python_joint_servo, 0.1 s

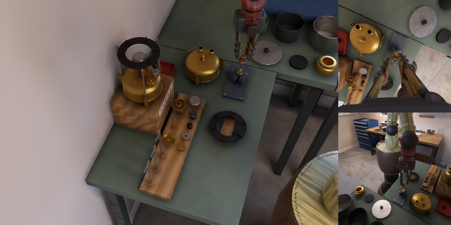R joints 22 17 30 86 0 48 -163, 578 -227 157, 0 0 -100, -63 -77 0, 24. Torso joints 266. Camera 83 616 1162, 41 -40 -82, -71 -70 -2
arm.servo_j([0.393, 0.291, 0.521, 1.496, -0.004, 0.831, -2.846])
arm.gripper.move(0.024)
torso.move(0.266)

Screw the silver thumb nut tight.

arm.servo_j([0.393, 0.294, 0.520, 1.493, -0.002, 0.835, -2.582])
arm.gripper.move(0.012)
